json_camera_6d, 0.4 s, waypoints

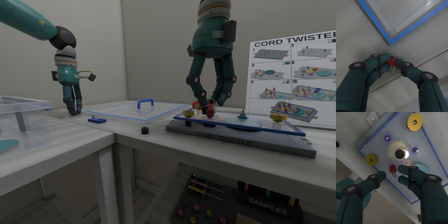R 94 -30 266, 4 98 21, 90 -13 42, 21, tips 0 -20 146, 12 18 146, -12 19 146. L -346 -9 441, 0 98 20, 40 19 -90, 8, tips 0 15 146, 12 -11 147, -12 -10 147. Base. Head 28 12. Camera 104, 0 -98 -21
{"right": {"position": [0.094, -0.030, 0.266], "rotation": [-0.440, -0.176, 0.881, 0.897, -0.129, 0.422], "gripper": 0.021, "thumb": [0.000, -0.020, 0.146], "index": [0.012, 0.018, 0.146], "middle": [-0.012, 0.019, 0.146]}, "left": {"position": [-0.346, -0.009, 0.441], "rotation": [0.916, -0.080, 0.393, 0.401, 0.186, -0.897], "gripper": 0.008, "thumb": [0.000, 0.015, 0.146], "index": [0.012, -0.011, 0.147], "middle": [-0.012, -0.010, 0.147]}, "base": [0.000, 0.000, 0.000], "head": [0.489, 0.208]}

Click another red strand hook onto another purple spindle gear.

{"right": {"position": [0.153, -0.062, 0.234], "rotation": [-0.439, -0.176, 0.881, 0.897, -0.129, 0.422], "gripper": 0.022, "thumb": [0.000, -0.020, 0.145], "index": [0.012, 0.019, 0.146], "middle": [-0.012, 0.019, 0.146]}, "left": {"position": [-0.315, -0.048, 0.424], "rotation": [0.916, -0.080, 0.393, 0.402, 0.186, -0.897], "gripper": 0.000, "thumb": [0.000, 0.007, 0.143], "index": [0.012, -0.007, 0.145], "middle": [-0.012, -0.007, 0.145]}, "base": [0.000, 0.000, 0.000], "head": [0.489, 0.208]}
